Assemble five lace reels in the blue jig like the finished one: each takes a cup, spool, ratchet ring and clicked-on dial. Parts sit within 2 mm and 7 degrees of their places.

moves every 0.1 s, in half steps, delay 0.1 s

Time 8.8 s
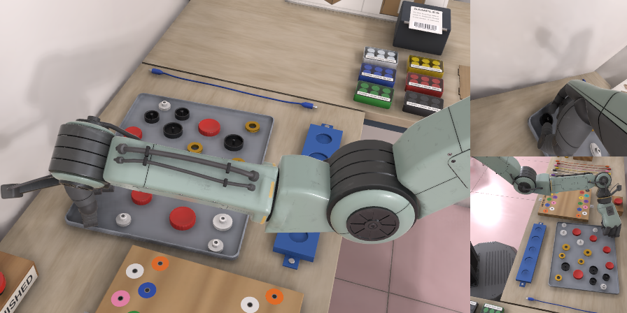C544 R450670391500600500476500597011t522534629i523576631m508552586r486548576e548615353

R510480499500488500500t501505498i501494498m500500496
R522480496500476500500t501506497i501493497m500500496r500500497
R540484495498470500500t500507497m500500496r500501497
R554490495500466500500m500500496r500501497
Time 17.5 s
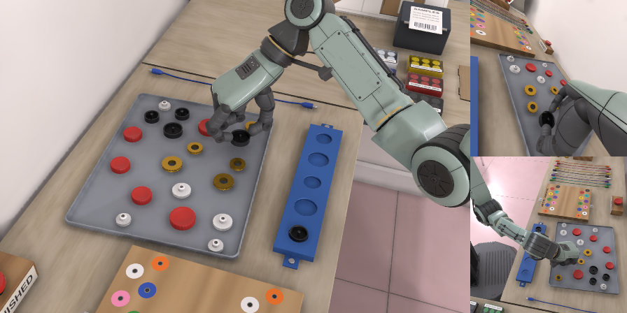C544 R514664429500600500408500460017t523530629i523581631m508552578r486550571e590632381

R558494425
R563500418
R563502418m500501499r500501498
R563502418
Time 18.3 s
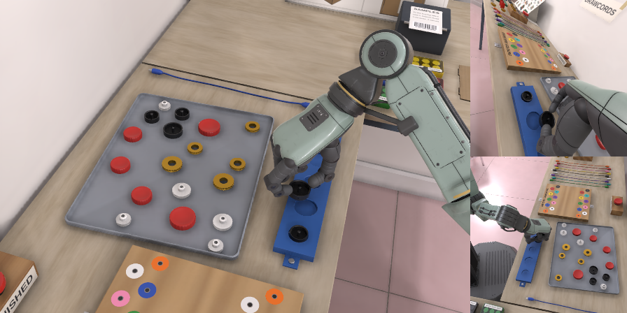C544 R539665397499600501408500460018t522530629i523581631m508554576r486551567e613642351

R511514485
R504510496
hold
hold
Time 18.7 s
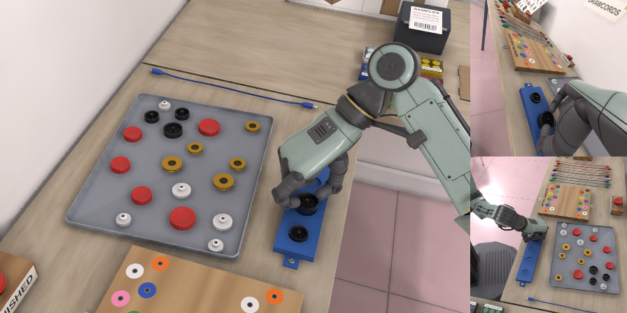C544 R540667395500600500408500460018t522530629i523581631m508554576r486551567e615642349

hold
R500502498
R500506498
R500508498
R500508500
R500506500
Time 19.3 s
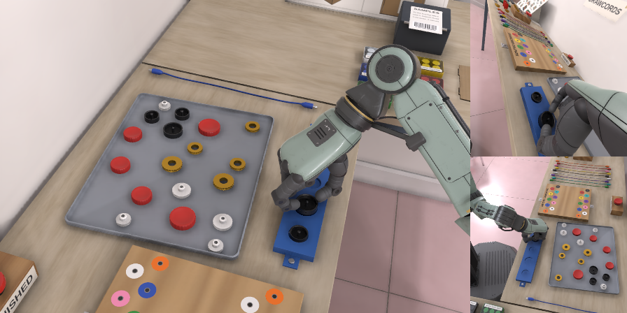C544 R540668395500600500408500460018t522530629i523581631m508554576r486551567e615642349

R500504500
hold
hold
hold
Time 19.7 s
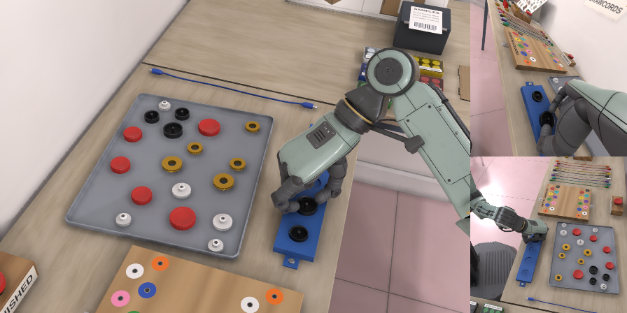C544 R540669395500600500408500460018t522530629i523581631m508554576r486551567e615642348

R500502500t500503499i501497499
Rt499500500i500499500
Rt500499500i500501500
R500498500
R500492500t501498500i500502500
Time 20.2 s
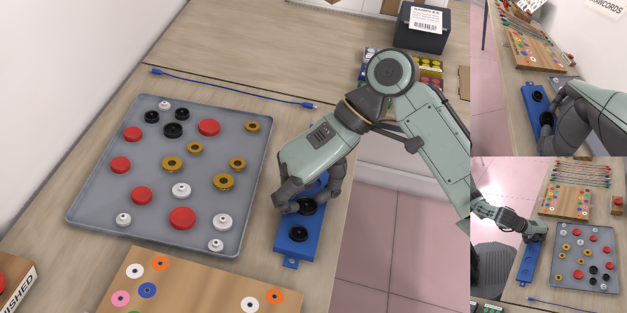C544 R540669395500600500408500460019t522530629i523581631m508554576r486551567e615642348

R496484502t500496500i499504500m500499504r500498504
R489482511t500498500m500498508r500497507
R478484524m500498509r500497508
R459488542500502500500m500499508r500499507
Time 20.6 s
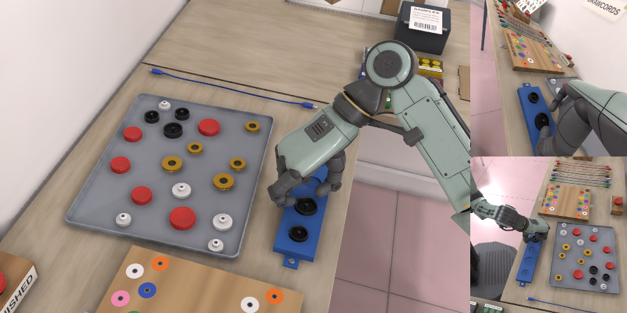C544 R538666398500600500408500460022t522527629i522585631m508552583r486548573e612642352

R445492557500504500500m500500506r500500506
R437496566m500501504
R434498570500502500500i500500499
R430498572500504500500
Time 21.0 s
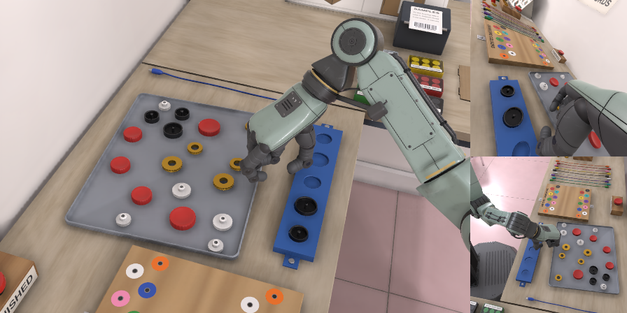C544 R524665412501600500408501461022t522527629i522585631m508552589r486548579e600639366

R430498572
R430500572502502502500
R430500572502504502500
R432498572
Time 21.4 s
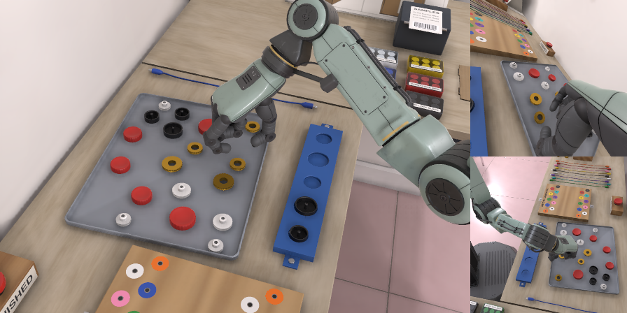C544 R508665428501600499407501464022t522527629i522585630m508553589r486548579e587631381

R432498572502502502500
R432500572502504502500
R434500570
R441502561
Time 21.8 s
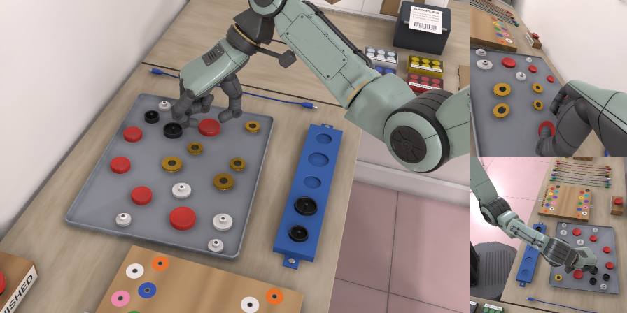C544 R493665444501600499406501465022t522527629i522585630m508553589r486548579e575619395

R448506555502502504500
R460510544502504504500
R470514531502504502500
R483514517
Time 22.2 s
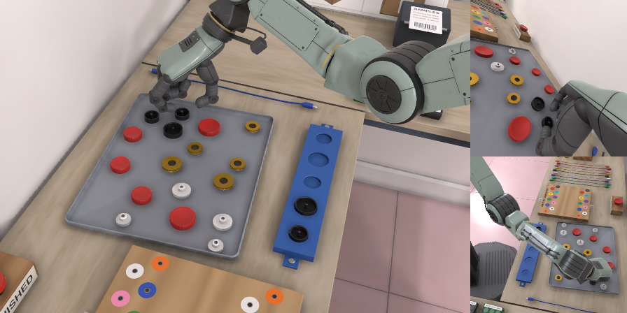C544 R484667454501600499406500467022t522527629i522585630m508553589r486548579e567608404

R493510507
R498506502
hold
hold
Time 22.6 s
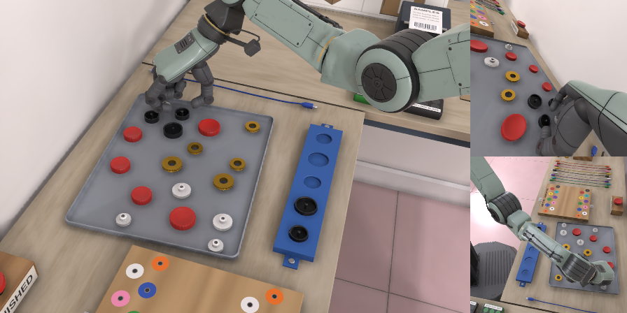C544 R483669455500600500405500467022t522527629i522585630m508553589r486548579e566606405

Rt500501499
R500508500t500504499i500497500
R500514500t500505499i500495500
R500512500
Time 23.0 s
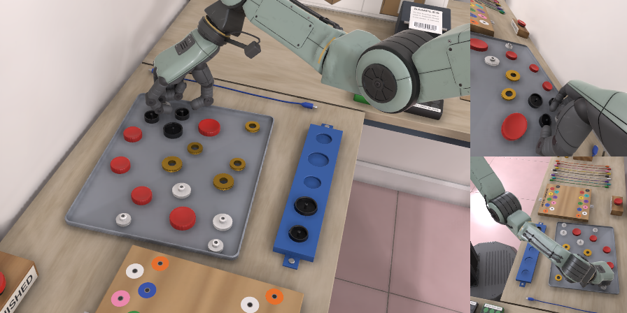C544 R483670455500600500405500467018t522530628i523583630m508553589r486548579e566606405

R500506500t500503500i501495500
Ri501495500
R500500500
Rt500502500i500495500
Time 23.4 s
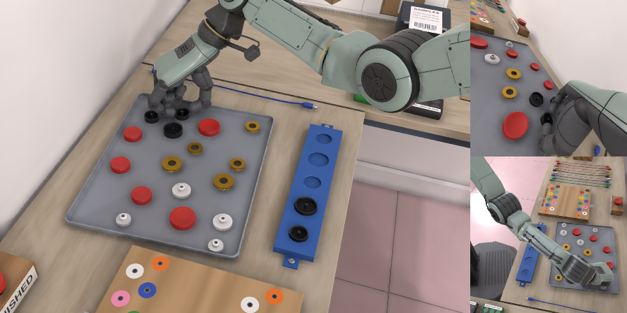C544 R483671455500600500405500467012t522533628i524577630m508553589r486548579e566606405

Rt500503500i500496500
Rt500499500i500499500
Rt500502499i500498499m500500499r500500499
R500500500t501504498i501496498m500500496r500500496
R500494500t501505498i501495498
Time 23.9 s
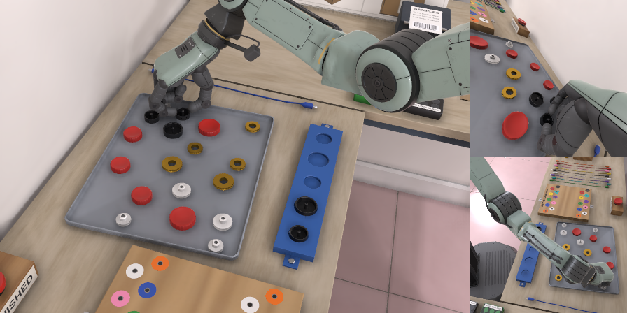C544 R483671455500600500405500467012t522533629i523576631m508553589r486548579e566606405

R502484498t500506498i501493498m500500496r500500496
R506476496i501493497m500500496r500500497
R513472491m500500496r500500497
R526474480t500506497m500500496r500501497
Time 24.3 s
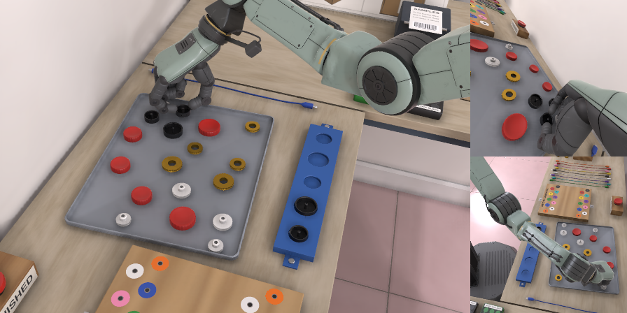C544 R484667454500600500405500467011t522534629i523576631m508553583r486549574e568609403

R543482468
R557490459m500500496r500501497
R566496452
R574500446m500500497r500501497
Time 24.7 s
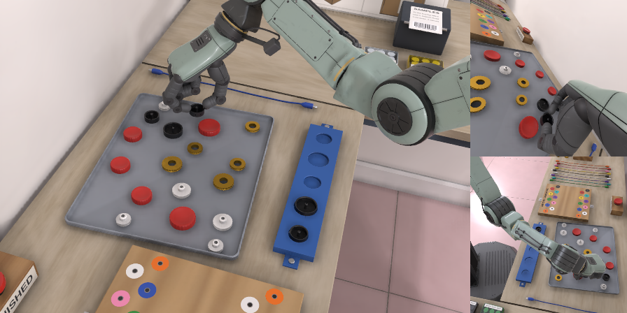C544 R494663447500600501405500468011t522534629i523576631m508553579r486550570e577621394

R579502441m500501498
R585502439
R587502436m500501499r500501499
R589502436
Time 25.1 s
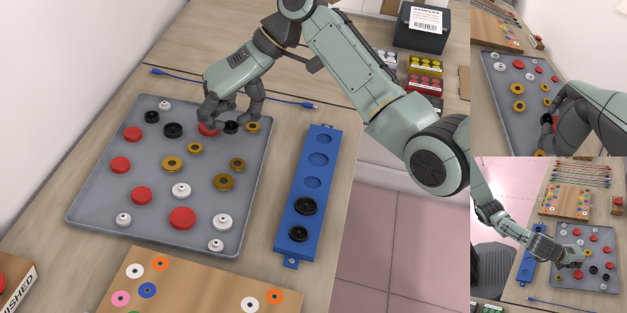C544 R512663434499600501405500468012t522534629i523576631m508554576r486551568e591633381

R587502438
R587502436
R585504439
R577508443
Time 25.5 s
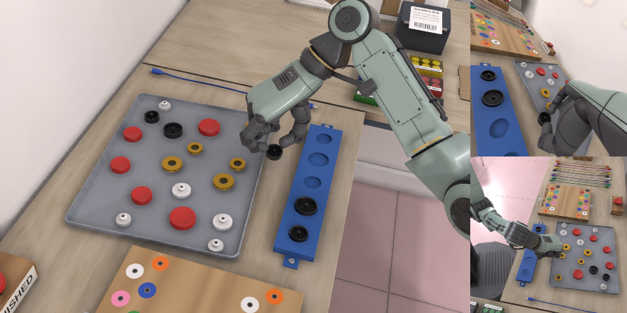C544 R531663419499600501405499468011t522535629i524575631m508554576r486551568e604639366

R562512455
R543516468
R525516482
R511512493t500505498
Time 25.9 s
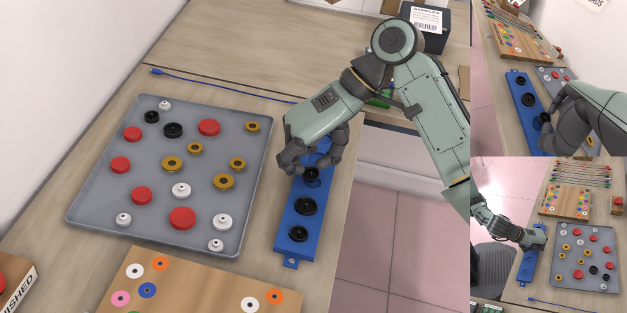C544 R544666410499600501405500467011t522535629i524575631m508554576r486551568e611642356

R504508498t500503499i501496499
Rt500502499m500500502r500500502
Rm500499503r500499503
Rm500499503
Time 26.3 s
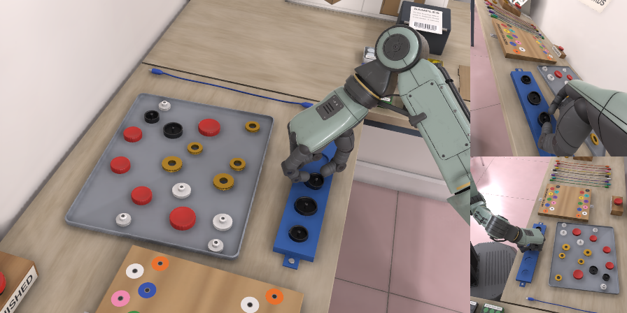C544 R545667410500600500405500467011t522535629i524575631m508554577r486551568e611642356

Rm500499503r500499502
R498498502494500499500
R499498506484500497500
R497498510478500496500
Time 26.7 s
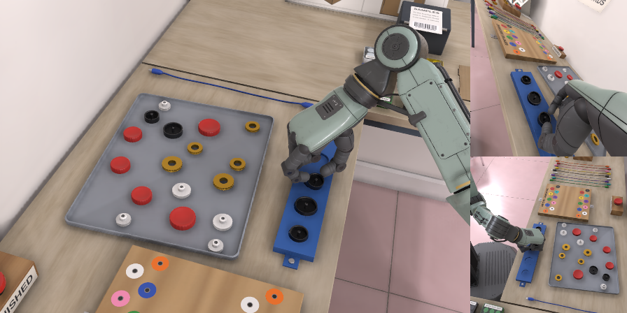C544 R544667410501600497406499467010t522535629i524575631m508553580r486550571e610641358

R495502510473500494500
R497502508478500496500
R499502506488500497500
hold
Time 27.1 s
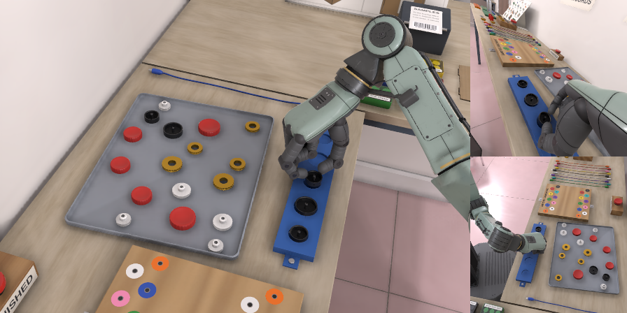C544 R544667411504598479405497468010t522535629i524575631m508553580r486550571e606640366

hold
R500502500r500500501
R500506500
R500508500
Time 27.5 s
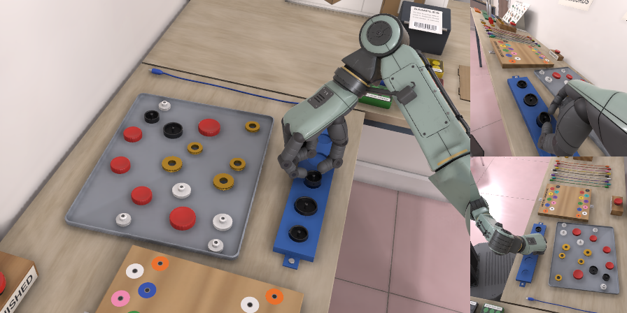C544 R544668412504598479405497468010t522535629i524575631m508553580r486550572e606640366

R500506500
R500506500
R500506500
hold
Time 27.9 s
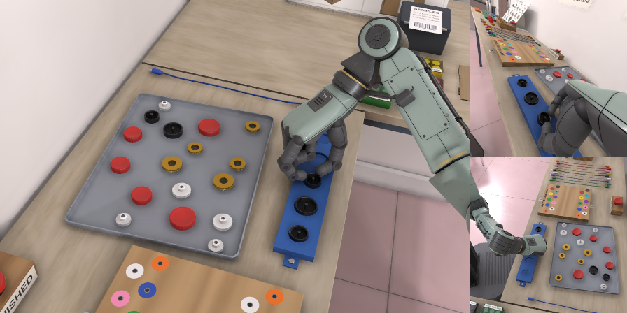C544 R544669412504598479405497468010t522535629i524575631m508553580r486550572e607640366

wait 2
Rt500501500i500498499
R500502498t499500500i500499500
Rt500499500i500501500
R500498500504500502500
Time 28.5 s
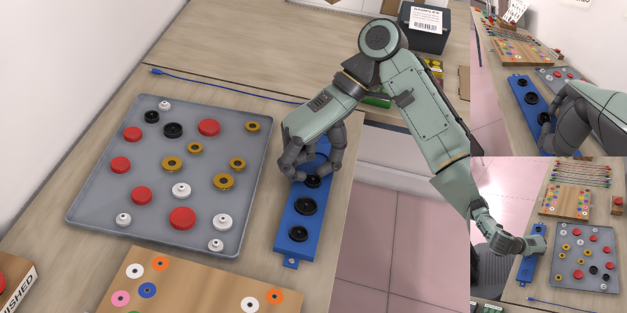C544 R544670411504598479405497468010t522535629i524575631m508553580r486550572e607640365

R500490500506502501500t501498500i500502500
R498484500506502501500t500496500i499506500m500500504r500499503
R486482505506506501500t500493500i499508500m500500506r500499505
R471482513508512499500t500491500i499510499m500500507r500499506
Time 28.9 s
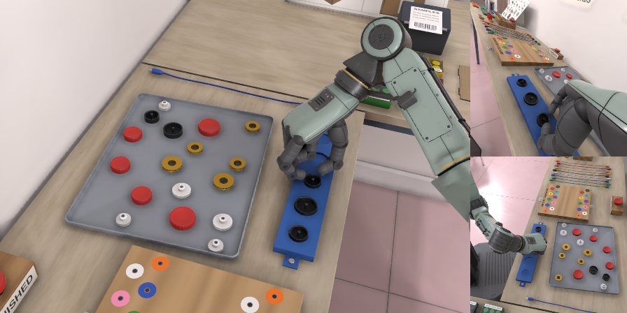C544 R543667412503599483405497469015t522532629i523579631m508553582r486549573e607640364

R450486522508514499500t500494500i499507499m500500505
R430492532506516499500m500500503r500499503
R419496537506518499500
R411498540508518499500m500500501
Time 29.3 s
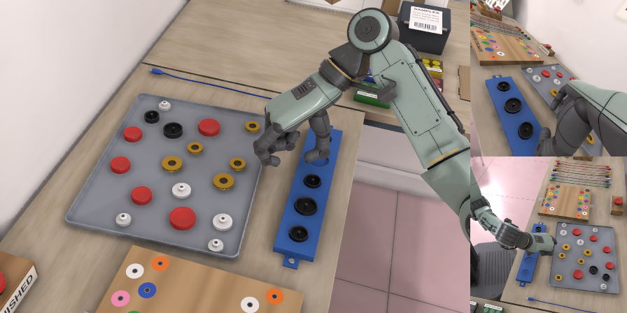C544 R530665418502599488402500480027t522524629i522588630m508552589r486548579e601638370

R409500542508518501500
R409500542508518501500
R411500542508518501500
R411498542508518503500
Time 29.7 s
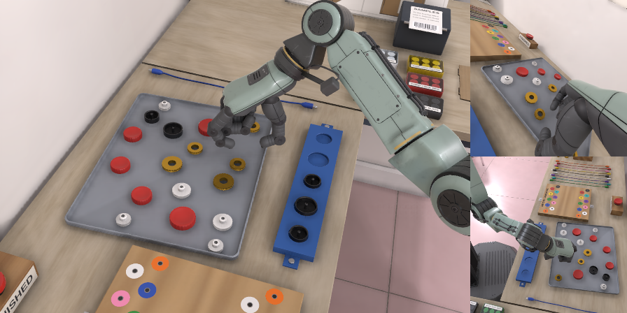C544 R510665427502600492400502494027t522524629i522588630m508552589r486548579e590634377

R409498542508520503500
R411500540508520503500
R417504537508518501500
R429510534508518501500
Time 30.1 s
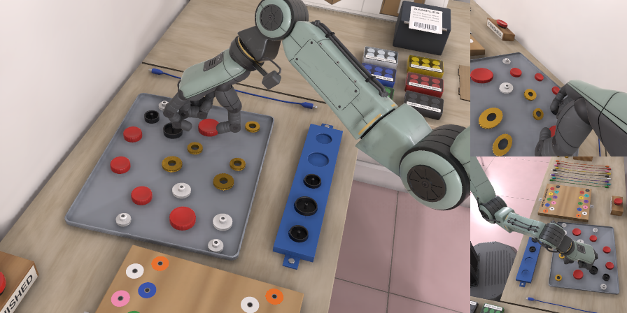C544 R491665437501600497400501508027t522524629i522588630m508552589r486548579e579627383

R448514525504516504500
R467514515502512502500
R485512509502508502500
R496508502
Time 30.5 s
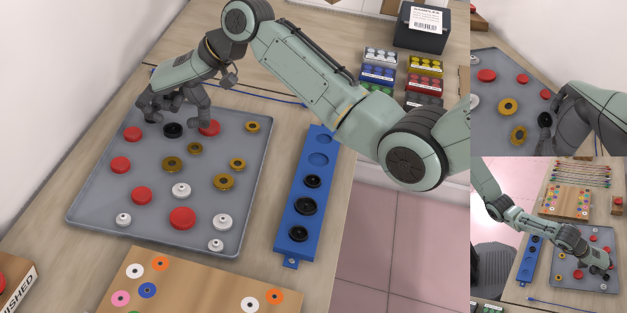C544 R480667442501600499402501518027t522524629i522588630m508552589r486548579e574624385

R500506500
hold
hold
hold
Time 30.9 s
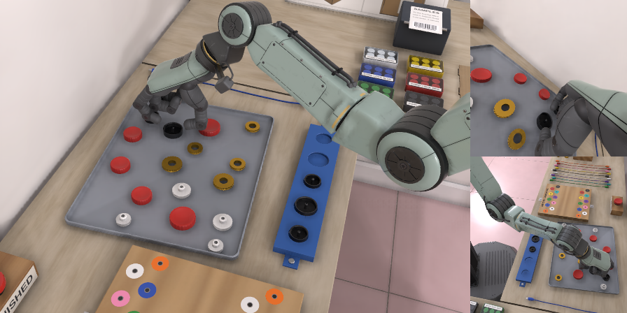C544 R480669442500600500402500519027t522524629i522588630m508552589r486548579e574624384

R502508500t500502500i500498500
R502514500t500506500i501495500
R500514500
R500508500i501495500
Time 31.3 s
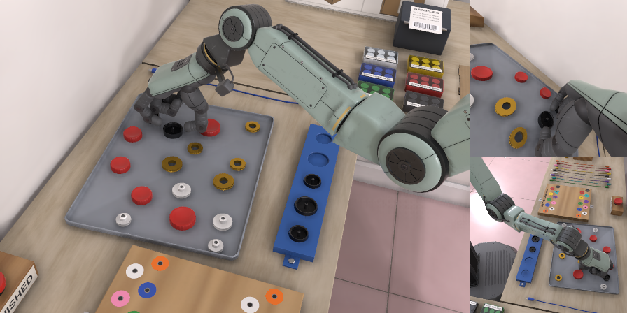C544 R480671442500600500402500519022t522527629i523585630m508552589r486548579e574625384

Ri500495500
Ri500495500
Rt500498499i500499499
Rt500501499i500498499m500500498r500501498
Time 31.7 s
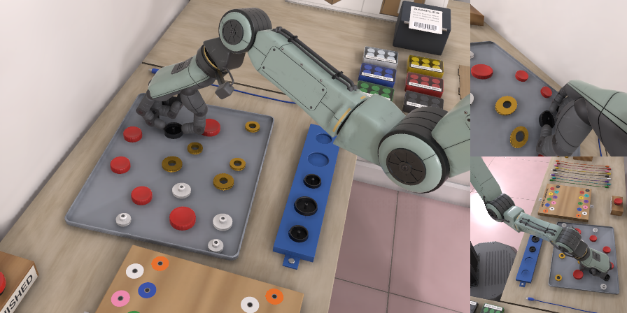C544 R480671442500600500402500519018t522529629i523580631m508552589r486548579e574625384

R500498500m500500496r500500497
R500492500t501504499i501496499r500500496
R500484500t501504499i501495499m500500496r500500496
R504476500t500505498i501494498m500500496
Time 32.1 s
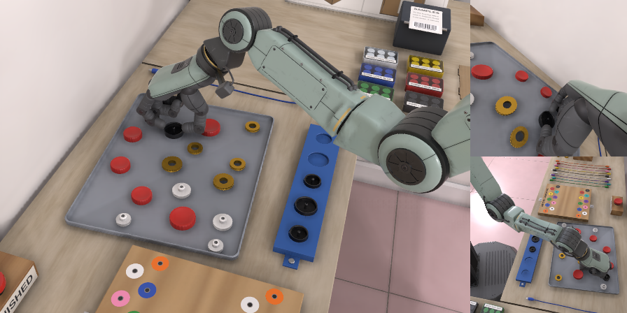C544 R480670442500600500402500519017t523530629i523580630m508553586r486548576e574625384

R516472497t500506498i501493498m500500496r500500497
R531474491t500505498i501494498m500500496r500501497
R555482485t500504499m500500496r500501497
R575488482r500501497
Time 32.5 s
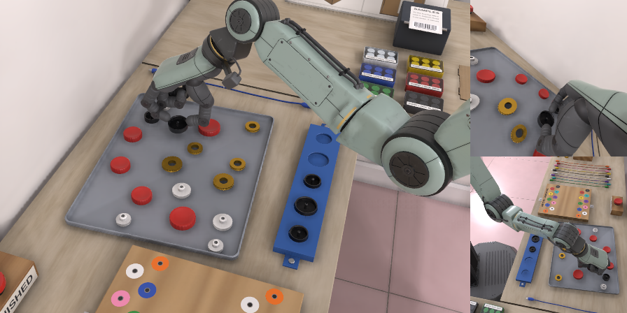C544 R485664441499600500402499519017t523531629i523580631m508553581r486549572e579628382

R588494478t499505498i501493497m500500497r500501497
R594500478m500501497r500501497
R596502476r500501498
R598502476r500502498
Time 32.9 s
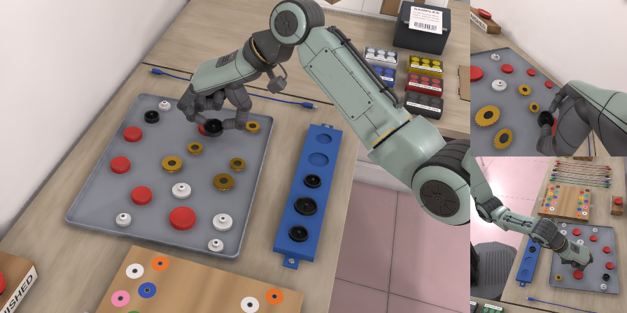C544 R505663436499600501402499520017t522531629i523580631m508553577r486550568e593635373

R598502478r500501499
R598502478
R598502476
R596502476
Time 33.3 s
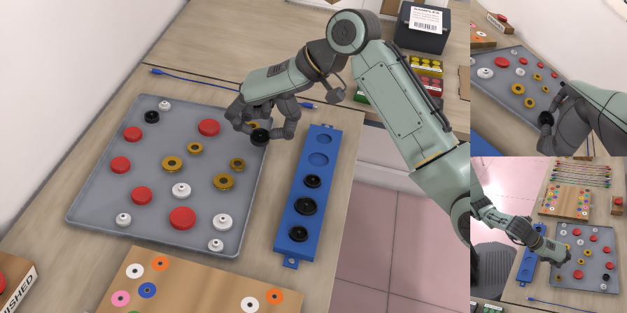C544 R527663430499600501402499519017t522531629i523580631m508554576r486552567e605640363

R588506478
R579510481
R557514487
R536516493
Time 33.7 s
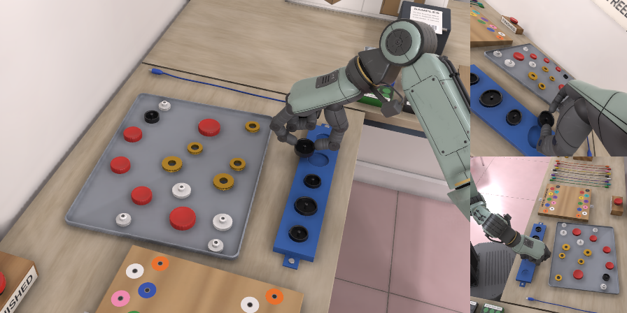C544 R546665426499600500402499520017t522531629i523580631m508554576r486552567e613642354

R518514496t500504498
R506508499t500502498i501495498
R502504500t500502499i501496499m500500502r500499502
Rm500500503r500499503
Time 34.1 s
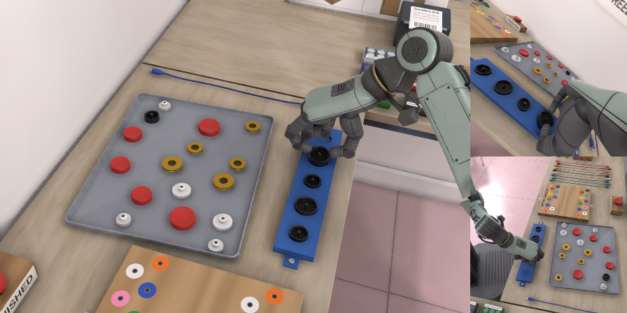C544 R549667425499600500402499519017t523531629i523580631m508554576r486552567e614642352

Rm500499503r500499503
Rm500499503r500499502
hold
R498502500
